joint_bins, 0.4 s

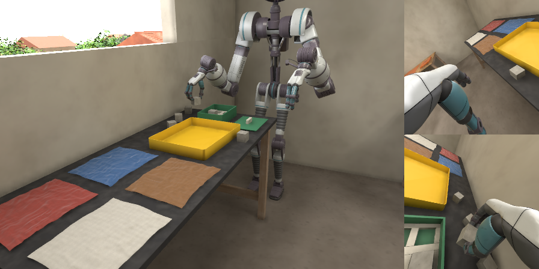R joints 15 13 3 120 -3 -95 24, 584 -335 148, 0 0 -100, 89 -46 0, 45, tips 22 25 153, 30 91 155, 6 91 155. L joints 33 25 -3 101 24 -88 8, 723 350 214, 0 0 -100, -100 0 0, 119, tips 21 13 152, 30 -130 154, 6 -130 154. Torso joints 568. Base. Camera 2142 700 565, -79 -50 -35, -53 85 -3

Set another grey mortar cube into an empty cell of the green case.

122 126 112 140 140 129 113 65 128 128 128 128 128 128 128 128 128 128 128 128 128 128 128 128 255 128 128 128 128 128 128 128 128 128 128 128 128 128
